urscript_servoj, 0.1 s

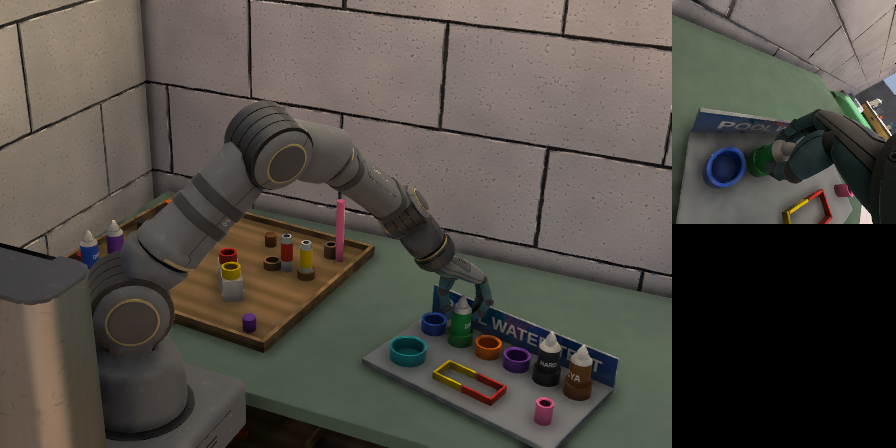R joints 49 38 23 95 -69 31 83, 499 -312 926, 1 0 -100, 48 -88 1, 24, tips 13 20 104, 20 57 105, 6 57 105. Torso joints 577. Base. Camera -744 -634 1692, 82 36 -44, 41 -91 2
servoj([0.8527, 0.6621, 0.4000, 1.6612, -1.2089, 0.5491, 1.4502])
rq_move(178)
set_thumb([0.013, 0.020, 0.104])
set_index([0.020, 0.057, 0.105])
set_middle([0.006, 0.057, 0.105])
set_torso([0.577])
set_base([0.000, 0.000, 0.0000])

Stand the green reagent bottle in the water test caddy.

servoj([0.8482, 0.6658, 0.3939, 1.6626, -1.2171, 0.5440, 1.4597])
rq_move(225)
set_thumb([0.014, 0.031, 0.102])
set_index([0.019, 0.052, 0.104])
set_middle([0.005, 0.052, 0.103])
